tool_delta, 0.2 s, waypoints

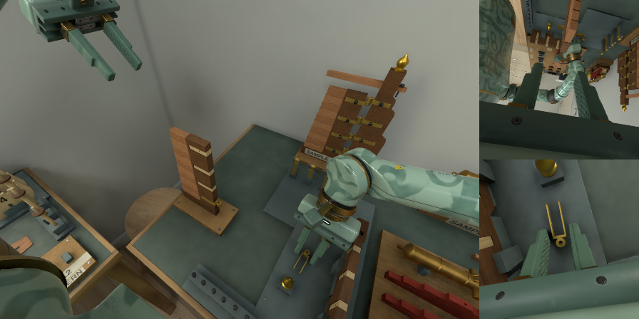R 149 464 169, -26 91 -33, -78 0 63, 26. L -192 128 339, 59 71 -38, 54 0 84, 40. Base. Camera 485, 0 71 70, 100 0 0

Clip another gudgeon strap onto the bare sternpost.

R499499503500500500500 L500500500 B500500500
